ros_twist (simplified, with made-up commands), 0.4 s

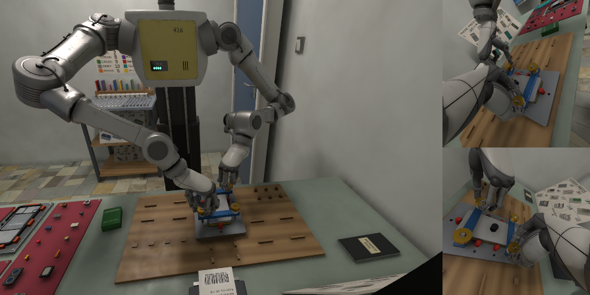R 577 84 81, -1 -1 -100, 31 95 -2, 20, tips 15 31 134, 26 68 135, 6 67 135, -11 44 67. L 466 186 81, 0 1 -100, -76 65 0, 20, tips 15 -30 134, 25 -66 135, 6 -66 135, -11 -44 66. Base. Camera 1088 63 544, -88 14 -45, 15 99 1

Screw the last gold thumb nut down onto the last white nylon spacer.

right_twist: {linear: {x: 0.002, y: -0.001, z: 0.002}, angular: {x: -0.01, y: -0.02, z: -1.72}}
right_gripper: {position: 0.005}
right_thumb: {thumb_x: -0.003, thumb_y: -0.027, thumb_z: 0.009}
right_index: {index_x: 0.002, index_y: 0.013, index_z: 0.004}
right_middle: {middle_x: 0.000, middle_y: 0.009, middle_z: 0.004}
right_ring: {ring_x: 0.000, ring_y: 0.001, ring_z: -0.004}
left_twist: {linear: {x: -0.002, y: 0.002, z: -0.001}, angular: {x: -0.01, y: 0.00, z: -1.71}}
left_gripper: {position: 0.005}
left_thumb: {thumb_x: -0.004, thumb_y: 0.027, thumb_z: 0.011}
left_index: {index_x: 0.002, index_y: -0.013, index_z: 0.005}
left_middle: {middle_x: 0.001, middle_y: -0.011, middle_z: 0.005}
left_ring: {ring_x: 0.000, ring_y: 0.000, ring_z: -0.006}
cmd_vel: {linear: {x: 0.000, y: 0.000}, angular: {z: 0.000}}
